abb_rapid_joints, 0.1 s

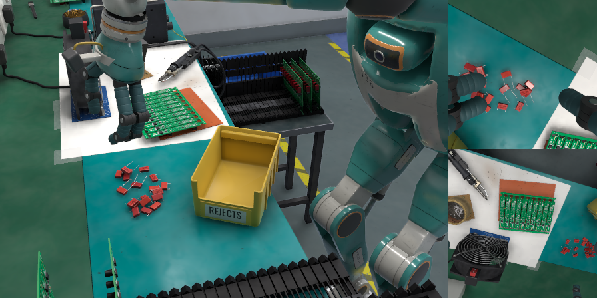R joints 19 134 37 103 -44 98 130, 393 -288 338, 0 0 -100, 0 100 0, 126, tips 0 -75 146, 12 74 147, -12 74 147. L joints 133 18 -94 46 -74 72 -28, 650 -111 137, 23 -14 -96, 10 -98 16, 61, tips 0 40 139, 12 -38 140, -12 -38 140. Torso joints 356. Camera 864 514 539, -46 -67 -58, -82 57 0
T_ROB_R: MoveAbsJ [19.4,134.4,37.0,103.0,-44.0,97.9,130.4], vmax, fine, tool0;
T_ROB_R: g_MoveTo 126.1;
T_ROB_R: Set_thumb [0.0,-74.9,145.6];
T_ROB_R: Set_index [11.5,73.6,146.7];
T_ROB_R: Set_middle [-11.5,73.6,146.7];
T_ROB_L: MoveAbsJ [133.0,18.3,-93.7,46.1,-74.2,71.6,-28.2], vmax, fine, tool0;
T_ROB_L: g_MoveTo 61.0;
T_ROB_L: Set_thumb [0.0,39.8,138.9];
T_ROB_L: Set_index [11.5,-38.2,140.0];
T_ROB_L: Set_middle [-11.5,-38.2,140.0];
Set_torso [355.7];

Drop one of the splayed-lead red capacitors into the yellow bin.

T_ROB_R: MoveAbsJ [19.4,134.3,37.0,103.0,-44.0,97.9,130.4], vmax, fine, tool0;
T_ROB_L: MoveAbsJ [132.8,17.3,-95.2,46.6,-75.8,71.2,-27.4], vmax, fine, tool0;
T_ROB_L: g_MoveTo 48.4;
T_ROB_L: Set_thumb [0.0,31.8,131.9];
T_ROB_L: Set_index [11.5,-27.2,131.1];
T_ROB_L: Set_middle [-11.5,-27.2,131.0];
